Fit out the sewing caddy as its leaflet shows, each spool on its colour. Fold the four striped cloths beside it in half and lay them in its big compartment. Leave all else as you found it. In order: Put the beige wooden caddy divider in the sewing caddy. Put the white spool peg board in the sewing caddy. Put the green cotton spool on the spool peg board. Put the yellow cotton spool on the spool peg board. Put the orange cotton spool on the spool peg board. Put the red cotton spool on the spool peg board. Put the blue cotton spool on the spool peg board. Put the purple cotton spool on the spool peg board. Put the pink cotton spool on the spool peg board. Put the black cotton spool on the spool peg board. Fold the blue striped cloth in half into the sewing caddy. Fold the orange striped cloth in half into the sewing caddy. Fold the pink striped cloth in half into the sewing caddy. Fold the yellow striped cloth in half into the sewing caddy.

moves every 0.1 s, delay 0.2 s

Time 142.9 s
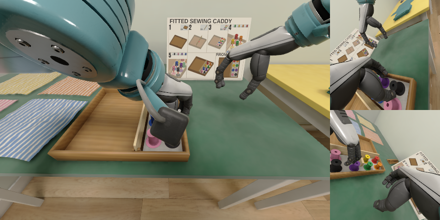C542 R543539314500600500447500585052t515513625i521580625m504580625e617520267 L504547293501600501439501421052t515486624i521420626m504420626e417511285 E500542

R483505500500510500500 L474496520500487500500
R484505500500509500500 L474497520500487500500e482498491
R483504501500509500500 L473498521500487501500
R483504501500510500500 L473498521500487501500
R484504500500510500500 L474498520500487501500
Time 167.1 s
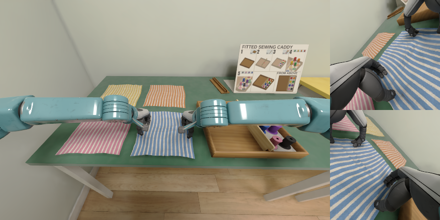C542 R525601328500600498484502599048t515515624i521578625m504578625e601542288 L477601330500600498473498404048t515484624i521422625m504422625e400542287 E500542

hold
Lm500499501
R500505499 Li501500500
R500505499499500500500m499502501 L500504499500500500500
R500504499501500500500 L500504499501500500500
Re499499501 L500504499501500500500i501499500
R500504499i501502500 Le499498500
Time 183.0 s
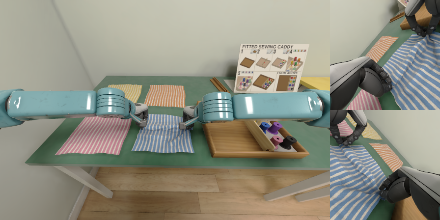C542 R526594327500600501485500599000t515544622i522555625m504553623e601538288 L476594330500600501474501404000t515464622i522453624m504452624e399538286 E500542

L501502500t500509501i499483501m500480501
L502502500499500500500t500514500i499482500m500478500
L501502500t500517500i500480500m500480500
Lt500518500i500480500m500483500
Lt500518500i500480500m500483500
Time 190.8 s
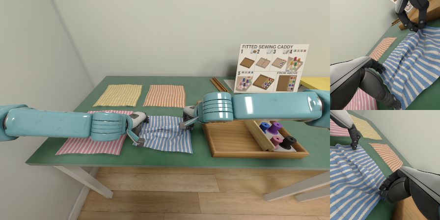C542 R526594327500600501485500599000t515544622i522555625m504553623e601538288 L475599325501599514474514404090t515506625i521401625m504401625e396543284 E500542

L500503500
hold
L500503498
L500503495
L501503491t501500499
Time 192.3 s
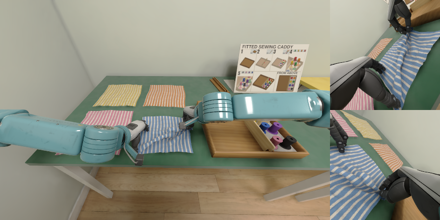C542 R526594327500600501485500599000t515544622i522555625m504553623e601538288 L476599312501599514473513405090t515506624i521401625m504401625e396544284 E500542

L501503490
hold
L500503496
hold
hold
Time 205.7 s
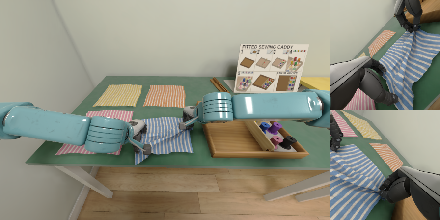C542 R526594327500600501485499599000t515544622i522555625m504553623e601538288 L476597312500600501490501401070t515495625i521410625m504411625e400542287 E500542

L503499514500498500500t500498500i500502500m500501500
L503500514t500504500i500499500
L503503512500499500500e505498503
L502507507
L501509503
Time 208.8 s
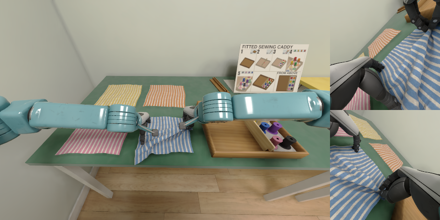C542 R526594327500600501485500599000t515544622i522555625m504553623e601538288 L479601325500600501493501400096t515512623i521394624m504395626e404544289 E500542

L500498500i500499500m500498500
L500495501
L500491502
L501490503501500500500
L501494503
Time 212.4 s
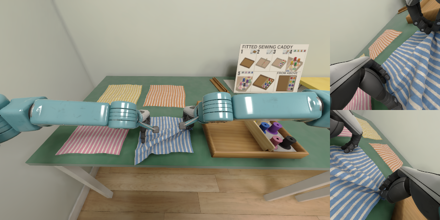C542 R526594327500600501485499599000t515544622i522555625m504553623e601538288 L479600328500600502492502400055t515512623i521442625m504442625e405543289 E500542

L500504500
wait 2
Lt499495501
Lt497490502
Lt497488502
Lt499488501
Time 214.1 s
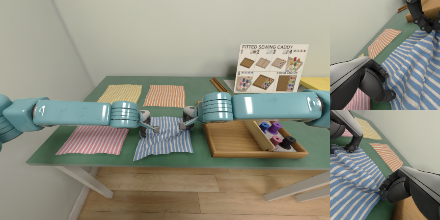C542 R526594327500600501485499599000t515544622i522555625m504553623e601538288 L479601328500600501492501400030t515486624i521442625m504442625e405544290 E500542

Lt498490501
Lt498489501
Lt498486500
Lt498483498
Lt497482497
Lt498482497
Lt501483496
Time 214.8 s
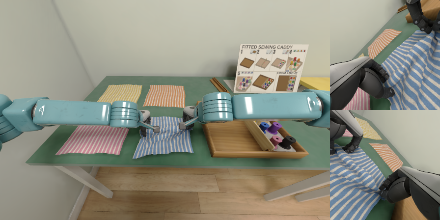C542 R526594327500600501485499599000t515544622i522555625m504553623e601538288 L479601328500600501492501400018t512475625i521442625m504442625e405544290 E500542

Lt505484496
Lt507488497
Lt505492499
Lt502496500
Lt501497500
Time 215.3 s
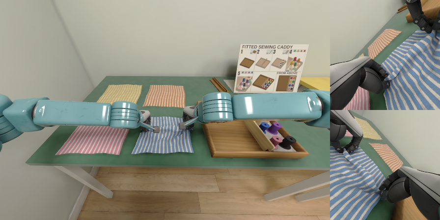C542 R526594327500600501485499599000t515544622i522555625m504553623e601538288 L479601328500600501492501400000t515455622i521442625m504442625e405544290 E500542

L499502501i500501500
Lt501498499
Li500510496m501510495
hold
Li499510496
Li499510496m500510495
Lt500493498i499510496m500509495
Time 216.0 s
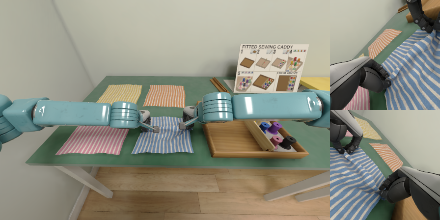C542 R526594327500600500485500599000t515544622i522555625m504553623e601538288 L479601329500600501492501400000t517458623i522444624m505446623e405544289 E500542

Lt500488497i499510496m500509495
Lt500486495m500507495
Lt499487495
hold
Lt498487495m500507495
hold
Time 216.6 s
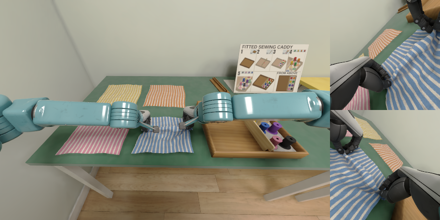C542 R526594327500600501485500599000t515544622i522555625m504553623e601538288 L479601329500600501492501400000t517458624i521445624m504449621e405544289 E500542

Lm501507495
Lm501507495
Lt497487495
L500500500
L500498500
L500496500m501507495
L500494500t500487495
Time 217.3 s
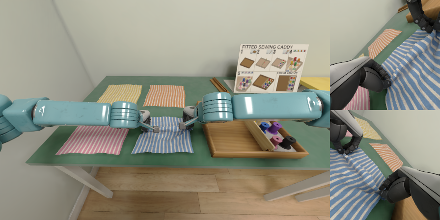C542 R526594327500600501485500599000t515544622i522555625m504553623e601538288 L479601329500600501493501400000t516458624i521445624m504449620e405544289 E500542

L500493500
L500492500t501487495
L500491500
L500491500
L500492500
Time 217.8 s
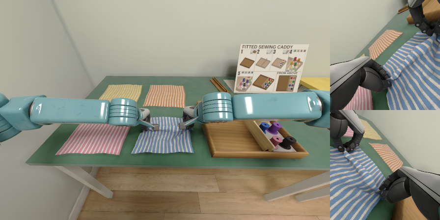C542 R526594327500600501485500599000t515544622i522555625m504553623e601538288 L479598328500600501492501400000t517458624i522445624m505449620e405542289 E500542

L500493500
L500494500
L500496500
L500498500
hold
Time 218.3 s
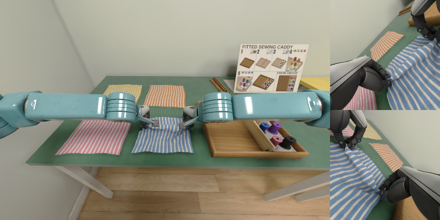C542 R526594327500600501485500599000t515544622i522555625m504553623e601538288 L479594328500600501493501400000t517458624i522445624m505449620e405540289 E500542

hold
R500494500 L500494500
R500488499 L500488499500501500500
R501481499 L499481498500502500500
R501477499 L499477498499502500500e498484498
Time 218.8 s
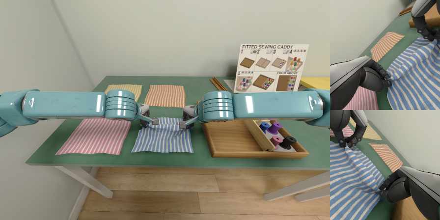C542 R526591327500600501485500599000t515544622i522555625m504553623e601536287 L479591328500600501492501400000t517458624i522445624m505449620e404539289 E500542

R500475499500499500500 L499475498499502500500
R500475499 L499475498500502500500
R501474499 L498475498500503500500
R501475499 L498475498m499508494
R501475499 L499475498499502500500
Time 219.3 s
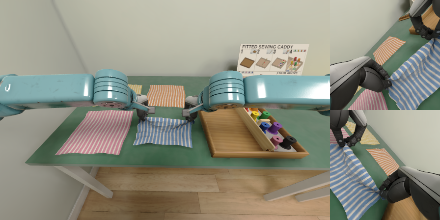C542 R526578326500600501484499599000t515544622i522555625m504553623e602530286 L478578327500600501488501401000t517458624i522445624m505449620e403532288 E500542

R501475500 L500475498499503500500
R501477500 L499477498
R500480499500499500500 L499480498500502501500e499488497
R500485499 L499484499e499489497
R501489500 L500489499500501500500
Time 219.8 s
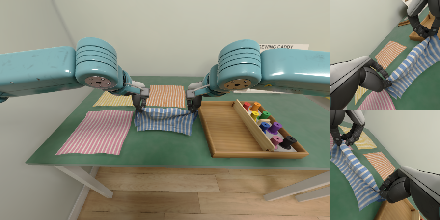C542 R526566326500600501483499599000t515544622i522555625m504553623e602524285 L478566326500600500484500401000t517458624i522445624m503453617e402526286 E500542

R500494500 L500495500
hold
hold
L500500500
hold
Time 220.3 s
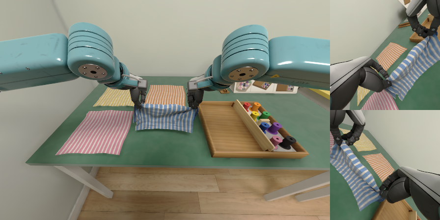C542 R526563326500600500483500599000t515544622i522555625m504553623e602523285 L478563326500600500483500402000t517458624i522445624m503453617e402524286 E500542

hold
hold
hold
hold
hold
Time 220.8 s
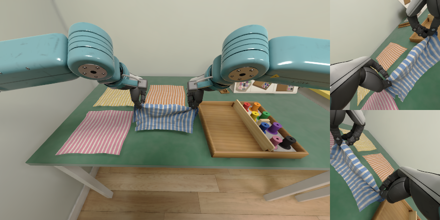C542 R526563326500600501483499599000t515544622i522555625m504553623e602523285 L478563326500600500483500402000t517458624i522445624m503453617e402524286 E500542

hold
hold
hold
hold
hold
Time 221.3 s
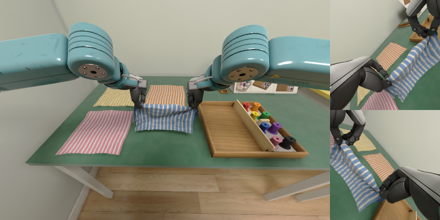C542 R526563326500600501483499599000t515544622i522555625m504553623e602523285 L478563326500600500483500402000t517458624i522445624m503453617e402524286 E500542

hold
hold
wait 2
L500500501500501500500
R498500498500504500500 L498499504500504500500
R495499496500508500500 L495499508500507500500
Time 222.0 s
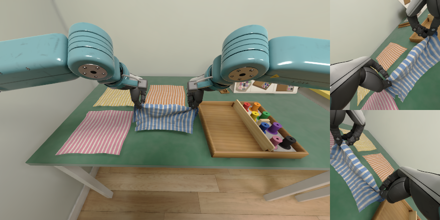C542 R526563326500600501483499599000t515544622i522555625m504553623e602523285 L478563326500600500483500402000t517458624i522445624m503453617e402524286 E500542

R491498494500511500500 L492499513500511500500
R489498493500514500500 L491498516500514500500
R487498492500515499500 L492498517500516500500
R486498491500516499500 L493498518501516499500
R486498491500516500500e474489508 L493498518501516499500
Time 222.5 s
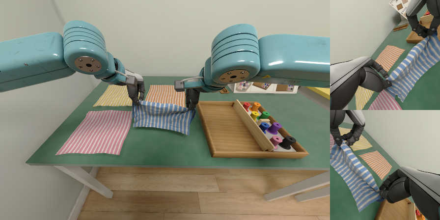C542 R522563323500600500501500600000t515544622i522555625m504553623e594519289 L475562332500600500465500406000t517458624i522445624m503453617e398527284 E500542

R486498492500516500500e474487506 L494498517500516500500
R485498493500515500500e471484504 L495498516500516500500
R483498493500515500500e469481501 L495498516500515500500
R483499493500516500500e468478498 L496498516501515500500
R482498493500516500500e467479497 L497498516501516500500e507503506
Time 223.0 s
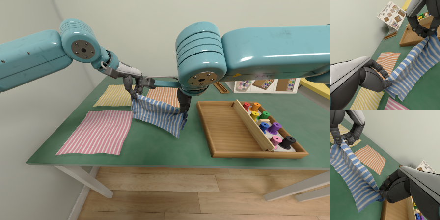C542 R514562319500600501530499595000t515544622i522555625m504553623e578512291 L471561341501600500439500421000t517458624i522445624m503453617e397530284 E500542

R482498494500515500500e467481495 L498499515500516500500
R481497494500515500500e467481493 L498497514500515500500
R483499495500514500500e469485493 L499498512500514501500
R485499497500512500500e473487492 L499499511501513501500
R488499498500510500500e479492494 L500499509501510500500
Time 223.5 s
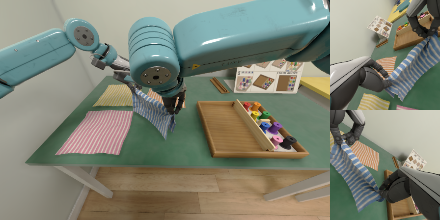C542 R505560315500600501556499583000t515544622i522555625m504553623e561501288 L470560349501600500419500441000t517458624i522445624m503453617e402532287 E500542

R491499498500507500500 L499499506500507500500
R495499499 L500499503
hold
hold
hold
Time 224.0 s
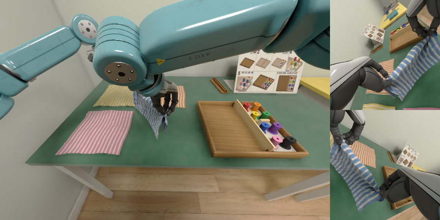C542 R500560314501600500566499575000t515544622i522555625m504553623e554499287 L470560352500600500412500452000t517458624i522445624m503453617e406532289 E500542

hold
hold
hold
B501500497
R500500500500501500500 B502501489
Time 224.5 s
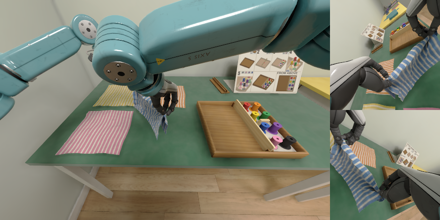C542 R500560314501600500566499575000t515544622i522555625m504553623e554499287 L470560352500600500412500452000t517458624i522445624m503453617e406532289 E500542

B505502477
B508503464
B511504453
B513505444
B514505437
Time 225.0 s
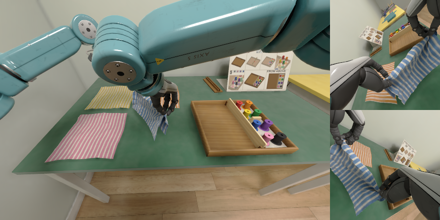C542 R500560314501600500567499575000t515544622i522555625m504553623e556499286 L470560352500600500412500452000t517458624i522445624m503453617e407532292 E500542

B515505431
B516505428
B516506427
B516506427
B516505430
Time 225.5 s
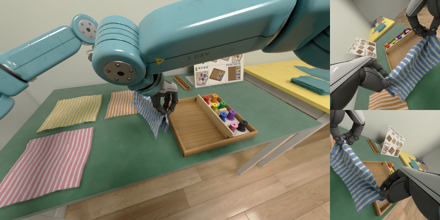C542 R500560314500600500566499575000t515544622i522555625m504553623e556499286 L470560352500600500412500452000t517458624i522445624m503453617e408532293 E500542

B515505435
B513504442
B510504451
B508503461
B506502472
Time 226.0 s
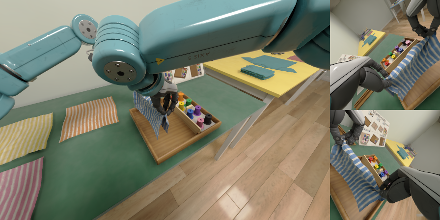C542 R500560314500600500566499575000t515544622i522555625m504553623e555499286 L470560352500600500412500452000t517458624i522445624m503453617e407532291 E500542

B504501485
hold
hold
hold
hold
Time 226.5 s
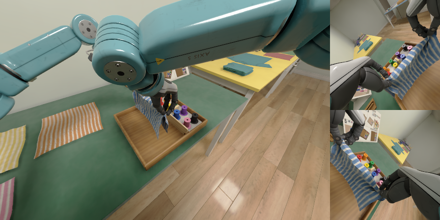C542 R500560314500600500566499575000t515544622i522555625m504553623e554499287 L470560352500600500412500452000t517458624i522445624m503453617e406532289 E500542

hold
hold
hold
hold
hold
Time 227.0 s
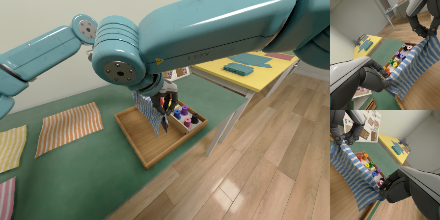C542 R500560314500600500566499575000t515544622i522555625m504553623e554499287 L470560352500600500412500452000t517458624i522445624m503453617e406532289 E500542

hold
hold
hold
hold
hold
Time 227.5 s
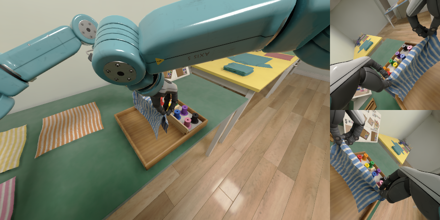C542 R500560314500600500566499575000t515544622i522555625m504553623e554499287 L470560352500600500412500452000t517458624i522445624m503453617e406532289 E500542

hold
hold
hold
hold
hold
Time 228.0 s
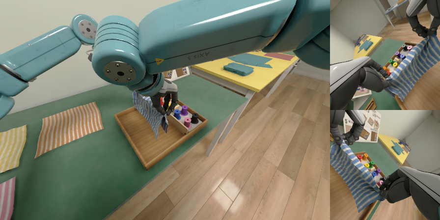C542 R500560314500600500566499575000t515544622i522555625m504553623e554499287 L470560352500600500412500452000t517458624i522445624m503453617e406532289 E500542

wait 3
R503501502 L503501502
R507501504 L506501503
R512502506 L510502505
R514503508 L512503506
R515503508 L513504507
R515503508 L514503507
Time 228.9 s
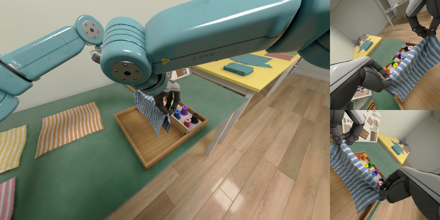C542 R504560316501600501567499575000t515544622i522555625m504553623e558500287 L473560354500600500412500452000t517458624i522445624m503453617e409532291 E500542

R515503508 L514503507
R515503509 L513503507
R515503509 L512504507
R514505508 L512506506
R511509506 L509509505
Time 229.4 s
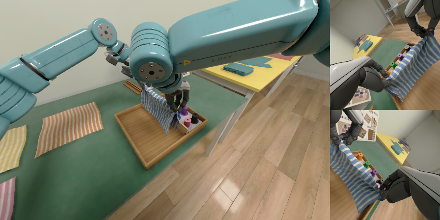C542 R511562321500600500566499575000t515544622i522555625m504553623e565501288 L480562358500600500412500452000t517458624i522445624m503453617e417533294 E500542

R507514504 L506512503
R503516501 L502514501
R500516500 L499514499
R496515497 L494511496501500499500
R493514494 L491508493
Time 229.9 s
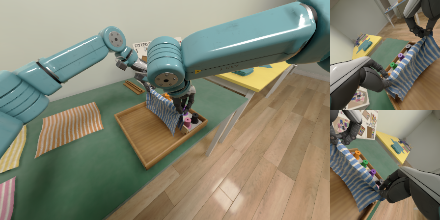C542 R516568323500600500567499575000t515544622i522555625m504553623e568505290 L483568359500600500412500452000t517458624i522445624m503453617e418536295 E500542

R489509492501500499500 L489505491501500498500
R487504490502500498500 L488504491501500498500e480503492
R486502489502500498500 L488503491502500498500e480502491
R486502489501500498500 L488503490502500498500e481503491
R487502489501500498500 L488503490501500498500
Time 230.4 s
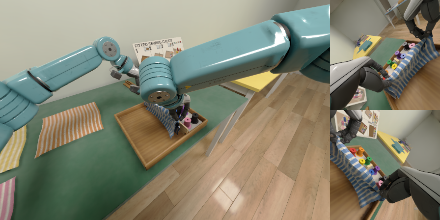C542 R511573319502600502566497575000t515544622i522555625m504553623e561506291 L478571355503600502412503452000t517458624i522445624m503453617e408538291 E500542

R487502489501500498500 L488503491501501498500
R487501490501500498500 L489503492
R489501491 L491502493501500499500
R492501493501500499500 L493502494
R494501495e493504501 L494501496500500499500
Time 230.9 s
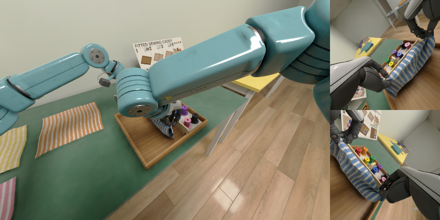C542 R504575314506600504566493575000t515544622i522555625m504553623e552506290 L472573351506600505412507453000t517458624i522445624m503453617e400541287 E500542

L497501498
hold
hold
R500500500
hold
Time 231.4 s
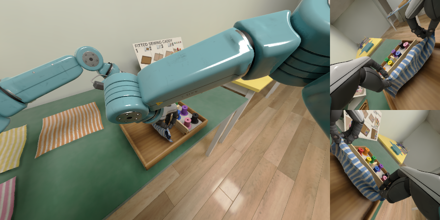C542 R502575312507600505566492575000t515544622i522555625m504553623e551507291 L471574349507600505412508453000t517458624i522445624m503453617e398542285 E500542

R499501500 L501501501
R499504499e498507503 L503502502
R498507498e499513506 L506504504
R497509498e498513506 L508506507
R496509497e496512504 L509507508
R495509496e495512504 L510507507
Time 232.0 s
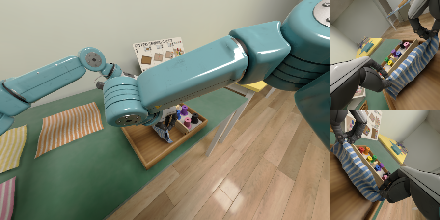C542 R501577312507600505566492575000t515544622i522555625m504553623e550510292 L472575350507600505412508453000t517458624i522445624m503453617e400542286 E500542

R495509495e493514504 L509508507
R494509495501500499500e494514504 L507509506
R493508494e492513503 L503510503501500500500
R493508494e493514503 L499512500502500499500
R493509494e493512502 L494511497502500497500
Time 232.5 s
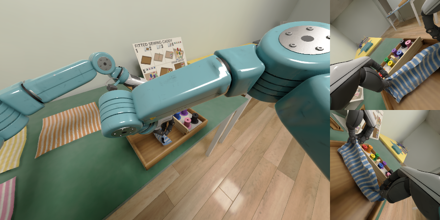C542 R498582309507600506566491574000t515544622i522555625m504553623e547518294 L477580354507600505412508453000t517458624i522445624m503453617e405544289 E500542

R494508494e493513502 L490508494503500496500
R494508494500500499500 L488507492503499496500
R493509494 L488505493504499496500
R493508494 L488505492504500495500
R494508494501500499500 L488505492504500495500
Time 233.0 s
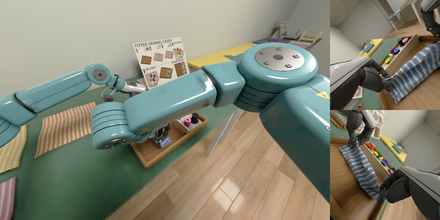C542 R494586306508599506566490574000t515544622i522555625m504553623e543524295 L473584351513599510413516453000t517458624i522445624m503454617e397548284 E500542

R494509494 L489506492503500496500
R494509494e492511500 L489507492503500496500
R493508494500500499500e492514500 L489507492504500495500
R493508494501500499500e491513499 L489508492504500496500
R494508494501499499500e493509499 L490507492503500496500
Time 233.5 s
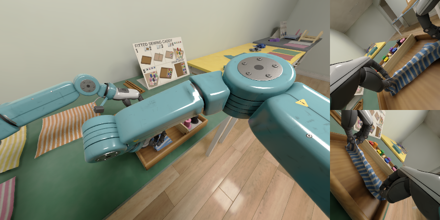C542 R491590304509599507566488574000t515544622i522555625m504553623e538528294 L468588347521596517415526454000t517458624i522445624m503454617e389553276 E500542

R495508495 L491507494502500497500
R496506497500500499500 L493506496502500497500
R497504497 L495504496
R498502498 L496502497501500499500
R499501499 L498501499
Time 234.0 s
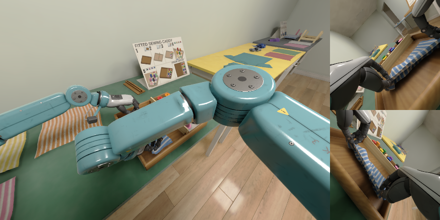C542 R488594301511599508565487574000t515544622i522555625m504553623e534532294 L464591344526594521417533456000t517458624i522445624m503454617e384556270 E500542

hold
hold
L499501499
R500501499 L497501498
R499502499 L495502496
R499502499 L493502495
